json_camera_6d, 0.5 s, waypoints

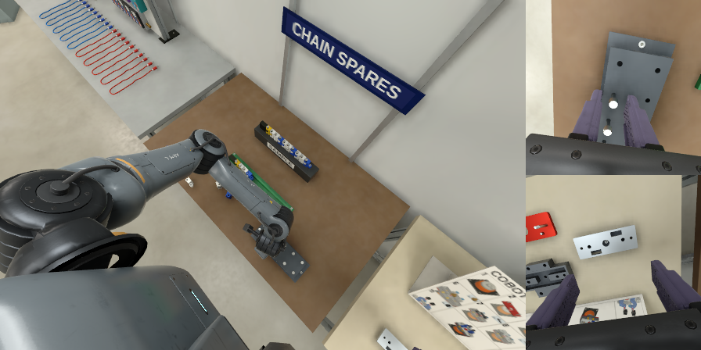R 464 535 580, 0 36 93, -68 -68 27, 94. L 20 275 825, 0 36 93, 72 -65 26, 30. Base. Head 47 69. Camera 921, 0 -36 -93
{"right": {"position": [0.464, 0.535, 0.580], "rotation": [-0.730, 0.637, -0.248, -0.683, -0.680, 0.265], "gripper": 0.094}, "left": {"position": [0.020, 0.275, 0.825], "rotation": [-0.699, -0.667, 0.258, 0.715, -0.650, 0.257], "gripper": 0.030}, "base": [0.000, 0.000, 0.000], "head": [0.818, 1.199]}

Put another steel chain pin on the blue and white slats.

{"right": {"position": [0.464, 0.535, 0.580], "rotation": [-0.730, 0.637, -0.248, -0.683, -0.680, 0.265], "gripper": 0.094}, "left": {"position": [0.020, 0.275, 0.825], "rotation": [-0.698, -0.668, 0.259, 0.716, -0.649, 0.257], "gripper": 0.000}, "base": [0.000, 0.000, 0.000], "head": [0.818, 1.199]}
